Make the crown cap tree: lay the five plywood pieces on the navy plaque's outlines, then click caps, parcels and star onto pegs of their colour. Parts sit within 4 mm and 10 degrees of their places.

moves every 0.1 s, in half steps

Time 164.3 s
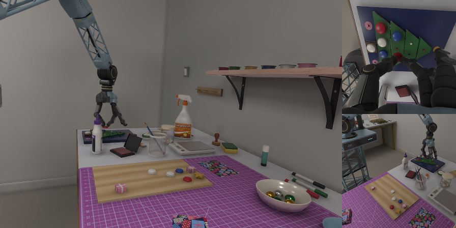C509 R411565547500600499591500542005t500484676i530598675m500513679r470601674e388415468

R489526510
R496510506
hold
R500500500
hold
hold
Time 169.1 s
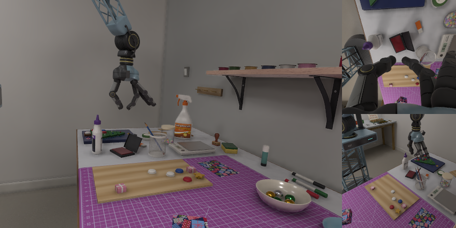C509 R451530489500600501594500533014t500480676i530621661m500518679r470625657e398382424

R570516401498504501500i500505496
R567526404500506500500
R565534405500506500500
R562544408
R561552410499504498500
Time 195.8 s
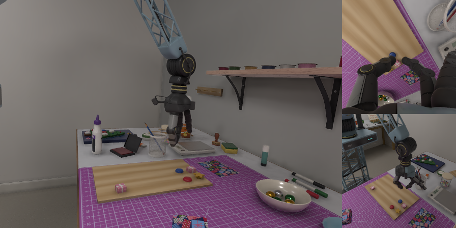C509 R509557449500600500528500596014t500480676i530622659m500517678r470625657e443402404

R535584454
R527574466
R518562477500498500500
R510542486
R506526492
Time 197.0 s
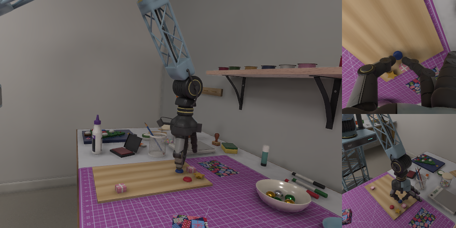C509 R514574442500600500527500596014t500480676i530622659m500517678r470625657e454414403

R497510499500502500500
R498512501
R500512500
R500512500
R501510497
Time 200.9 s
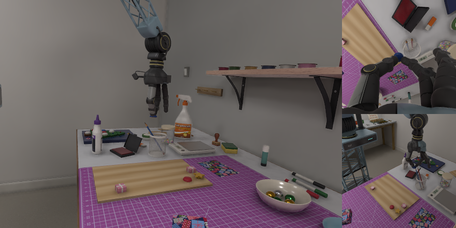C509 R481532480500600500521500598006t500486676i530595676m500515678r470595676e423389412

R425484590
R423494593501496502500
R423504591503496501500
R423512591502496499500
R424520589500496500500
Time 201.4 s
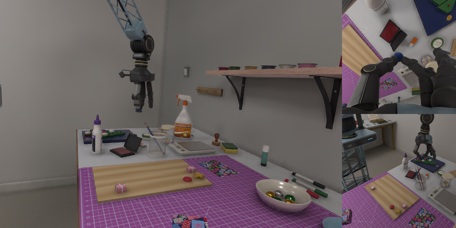C509 R464531500500600500518500598006t500486676i530595676m500515678r470595676e417390423

R424528589500496500500
R426536588501494502500
R427540585
R431546584502496499500
R432554582502496499500
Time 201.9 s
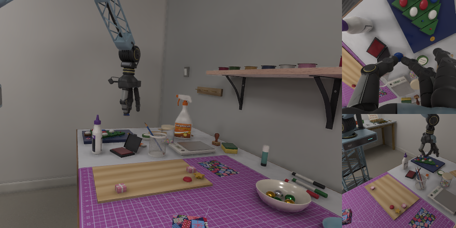C509 R444542524500600500514500599006t500486676i530595676m500515678r470595676e413398439

R434558579502494499500
R434564575
R436568574502496499500
R442570568502496499500
R449570561500496500500
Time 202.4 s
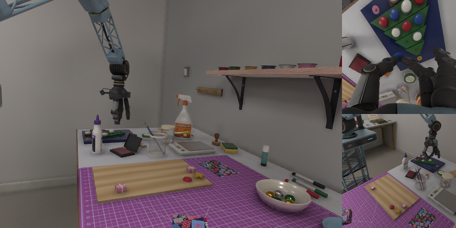C509 R428558542500600499510501600006t500486676i530595676m500515678r470595676e408412456

R459562547
R468554536502498499500
R482538521
R489524512
R496512506
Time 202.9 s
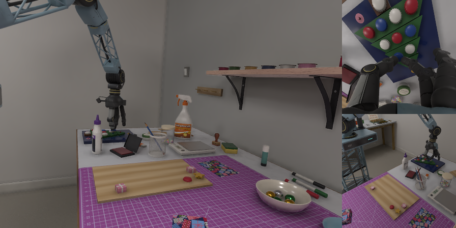C509 R422569550500600500509500600006t500486676i530595676m500515678r470595676e406422465

hold
hold
hold
hold
R501502497
R501504496
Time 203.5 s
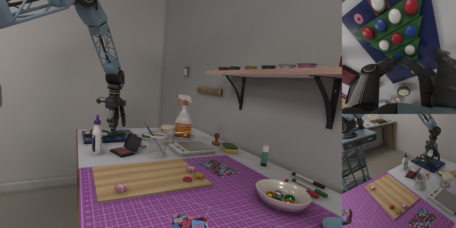C509 R422569550500600500509500600006t500486676i530595676m500515678r470595676e406422466

R501508496
R500508500
R500510500
R500508500
hold
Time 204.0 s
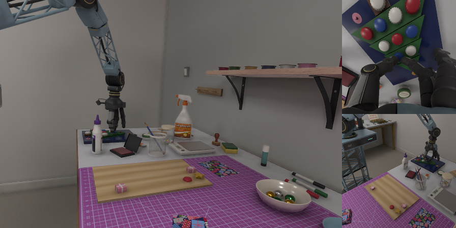C509 R422572549500600500509500600006t500486676i530595676m500515678r470595676e406423466

R500502500
hold
hold
R500506500t500511496m500483493
R500512500t500512495i500499500m500482492
R500518500
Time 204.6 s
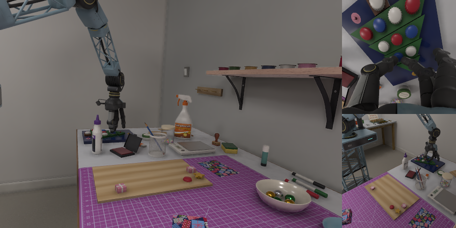C509 R422572549500600500509500600006t500486676i530595676m500515678r470595676e406424467

R499526498m500482492
R501532497
R501536497
R501536497
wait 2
R501526497t500511496i500503499m500484494r500503499
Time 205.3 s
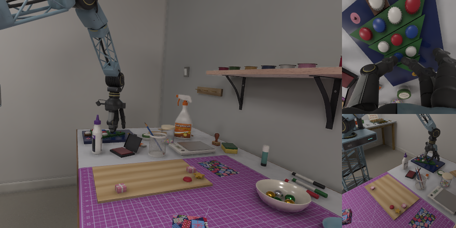C509 R422573549500600500509500600006t500485675i530594676m500515677r470595676e406425467

R501516497t500505498i500515493m500491497r500514492
R501508497t500497500i500519490m500499500r500524486
R501500497t500495501i500522487m500503501r500522486
R501490497t500494501i500516489r500516489
R504478494t500494501i500513490m500504501r500508493
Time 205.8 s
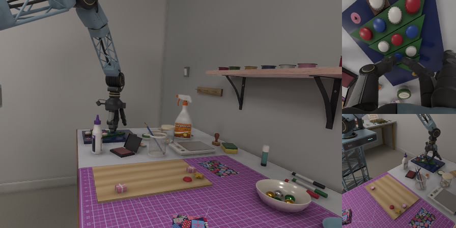C509 R422572549500600500509500600010t500483676i530618663m500516678r470618663e406424466

R509462489t500497500m500502500r500505496
R516452478t500499500r500505496
R528440463500498500500m500499500
R540434449500496500500
R551430437500494500500r500502498
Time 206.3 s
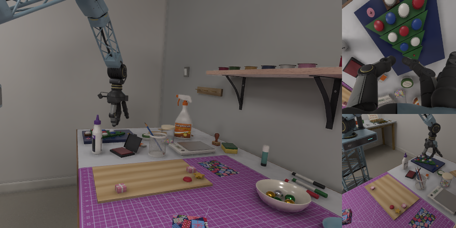C509 R427560543500600501507499600015t500480676i530625657m500518678r470623659e408413458

R558432426498494501500
R560436421498494501500
R564442420498494501500
R565446417498494501500
R566452415499494503500
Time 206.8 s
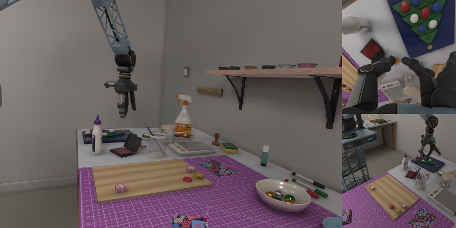C509 R442544523500600500502500600014t500480676i530625657m500517678r470623659e413400440

R566456415501494502500
R570460411500492500500
R570464411498492501500
R570468411498494501500
R572472411498494501500
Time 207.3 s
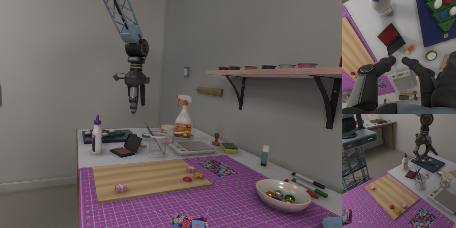C509 R460534502500600501496499600014t500480676i530625657m500517678r470623659e418391423

R573476408498494501500
R572482406500494500500
R572490406500494500500
R572496406500494500500
R572500406498494501500
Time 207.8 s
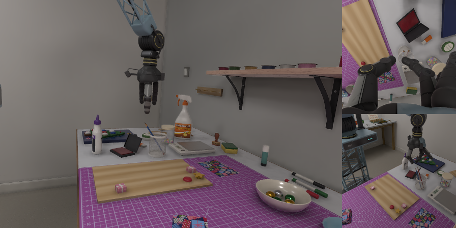C509 R476530481500600501490499600014t500480676i530625657m500517678r470623659e423387408

R573508408497494499500
R573514408499494498500
R571524409500492500500
R571532409500492500500
R568544414500494500500
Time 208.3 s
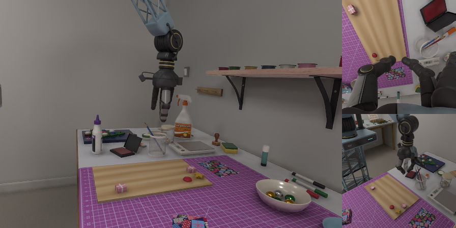C509 R496535456500600500484499599014t500480676i530625657m500517678r470623659e431390397

R565552417499494498500
R560560421499494498500
R557568424499494498500
R553578432500494500500
R549586437500494500500
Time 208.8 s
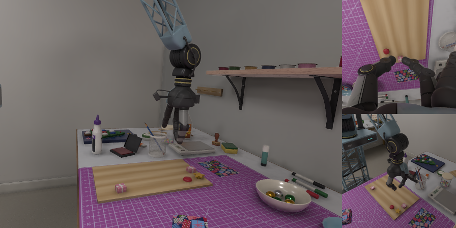C509 R511550437500600500478500598014t500480676i530625657m500517678r470623659e445399390

R542588448499494498500
R532586458499494498500
R523574469
R518562477499498498500
R511540488
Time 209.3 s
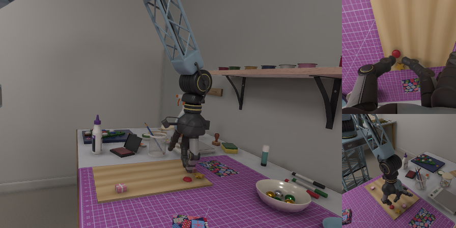C509 R519569427499600500475500597014t500480676i530625657m500517678r470623659e457412387

R504524492
R501510497
R499504498
hold
hold
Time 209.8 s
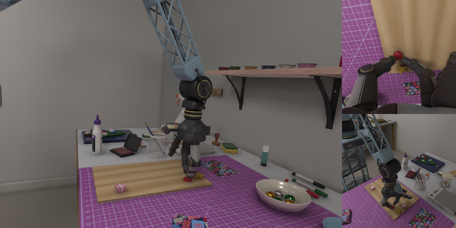C509 R520574426500600500474500597014t500480676i530625657m500517678r470623659e458414387

hold
R500504500
R500510500500498500500
R500512500
R500512500
R500510500
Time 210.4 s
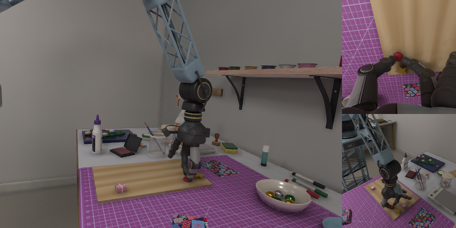C509 R520576426500600500473500596014t500480676i530625657m500517678r470623659e459416388

R500512500
R500512500t500501500
R500498500
hold
hold
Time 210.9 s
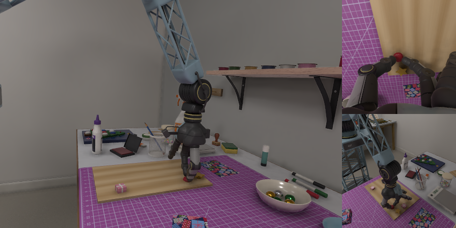C509 R520576426500600500474500596014t500480676i530625657m500517678r470623659e459416388

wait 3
Rt500502500m500497500r500502498
Rt500505500m500495500
Rm500495500
Rt500505500m500494500
Rt500505500m500493499
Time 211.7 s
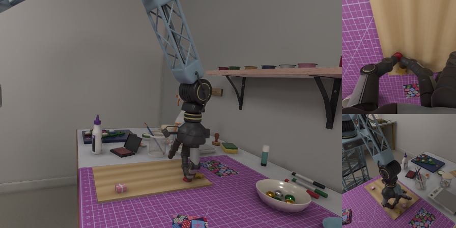C509 R520576426500600500473500596005t500484676i530625657m500513679r470622660e459416388

Rt500501500m500498499
Rt500503498i500499501m500494497r500502498
Rt500505497i500496504m500492496r500499501
R500502500i500494505r500497503
R498494501i500493506m500491496r500496503
R499484503t500506498i500493506m500489496r500494504
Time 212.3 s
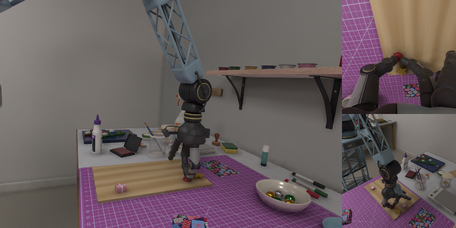C509 R520576426500600500473500596005t500484676i530619662m500513678r470618663e459416388

R496470506t500507497i500492506m500488495r500494505
R493460511t500508497i500493505m500487495r500492506
R487448517i500494504r500492505
R482434527
R475422540501498502500i500501499r500495503
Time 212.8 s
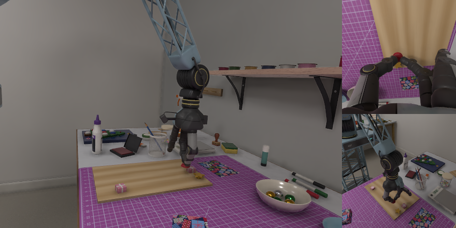C509 R517563430501600500473500596005t500484676i530605672m500513678r470607670e454408388

R468418551r500492504
R461418559500496500500i500503498r500492505
R455420568
R449424576500496500500r500495502
R448432578r500498501
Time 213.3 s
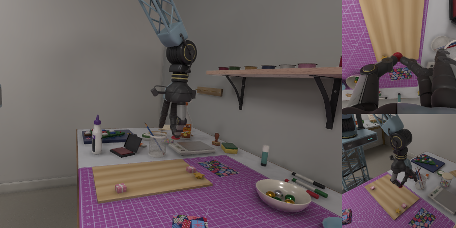C509 R506543446501600500471500596005t500484676i530604673m500513678r470598675e441396392

R446438583501496502500
R444444586r500497501
R441454589499496503500r500498501
R440460592
R437468595500496500500r500499500
